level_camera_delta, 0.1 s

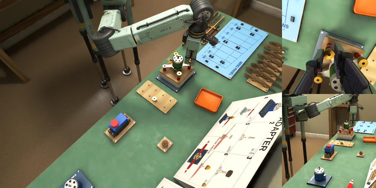R 172 672 590, 0 100 0, -40 0 -92, 20. Camera 1648, -7 85 53, 100 8 0

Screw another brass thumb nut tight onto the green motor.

R500502500500500500495
